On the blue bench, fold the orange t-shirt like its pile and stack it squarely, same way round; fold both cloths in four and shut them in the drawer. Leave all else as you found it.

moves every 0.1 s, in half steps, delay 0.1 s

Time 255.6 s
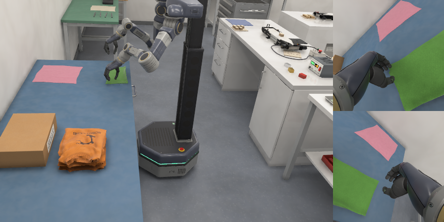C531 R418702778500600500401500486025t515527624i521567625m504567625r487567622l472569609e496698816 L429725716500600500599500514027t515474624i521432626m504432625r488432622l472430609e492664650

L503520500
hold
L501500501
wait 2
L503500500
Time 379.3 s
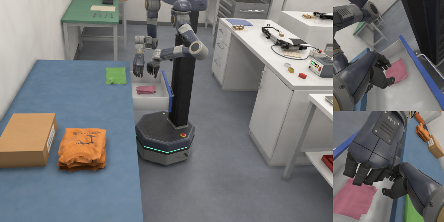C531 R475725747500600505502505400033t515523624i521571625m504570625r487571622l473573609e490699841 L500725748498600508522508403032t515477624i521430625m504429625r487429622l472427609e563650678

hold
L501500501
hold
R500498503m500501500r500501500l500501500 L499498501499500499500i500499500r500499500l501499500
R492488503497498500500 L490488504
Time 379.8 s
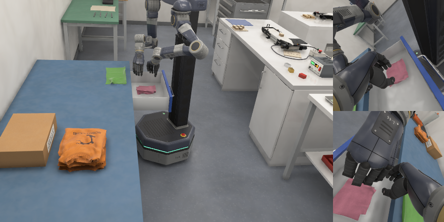C531 R475724747500600504502504400033t515523624i521571625m504571625r487571622l473573609e490699841 L500724748498600507523508403033t515477624i521430625m504429625r487429622l472427609e562649677

R480478503496498499500t500498500i500501500m500502500r500502500l500502500 L479478507497500500500t500502500i500498500m500498500r500498500l500498500
R466468503493500499500r500501500 L465468511494498500500
R452460504490500499500i500502500r500501500 L452462512l500498500
R439466503493498499500 L439468511496498499500
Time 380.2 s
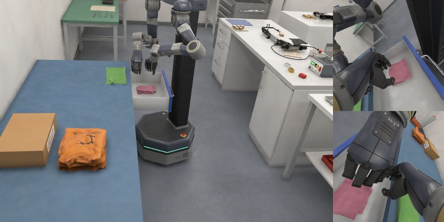C531 R469719747500600500503500400036t515521624i521572625m503572625r487573622l473575609e491699837 L493719749499600505523505403036t515479624i521428625m504427625r487427622l472425609e554650675

R429478498494500500500t500499500m501501500r500501500l500501500e510500446 L428478508t500501500i500499500m500499500
R422486497e507496435 L419486506
R418490496i500501500 L417490503r500499500l500499500
R412492496 L415492502499498501500
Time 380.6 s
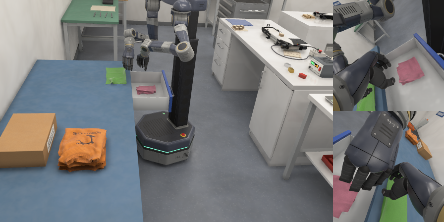C531 R452714746501600496503496400038t515520624i521573625m504573625r487574622l473576609e492698823 L477714750500600503524503403038t514479624i521427625m504426625r487427622l473424609e536653674

R412494496t500499500m500501500 L412494502t501501500
R415494496 L415494502
R421496496 L419498500e437510517
R432508496 L431510500500498500500
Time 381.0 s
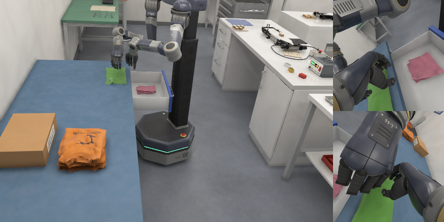C531 R433713745501600497503496400040t515520624i521574625m504574626r487574622l473576609e485694808 L457713750500600503525503403039t515480624i521427625m504426625r487426622l473424609e519655676

R445520497 L443520501
R460524498 L459522499
R476520499 L475520500
R489510500 L489512500500500503500
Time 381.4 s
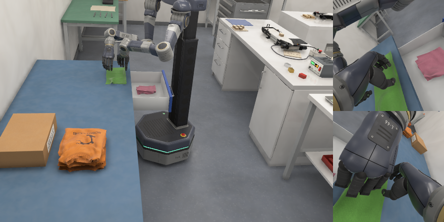C531 R421717744501600497503497400040t515520624i521574625m504574626r487574622l473576609e480692804 L446717750500600503526503403039t515480624i521427625m504426625r487426622l473424609e512657680

hold
hold
hold
R501506501 L500504503
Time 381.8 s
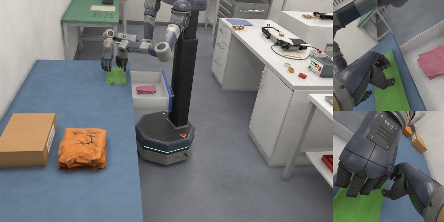C531 R420718743501600496503496400040t515520624i521574625m504574626r487574622l473576609e480692804 L445718749499600503525503403039t515480624i521427625m504426625r487426622l473424609e512657680

R501512501 L500512503
R503520503e506500500 L500520503
R503526503 L500526503
R503528503 L500528503
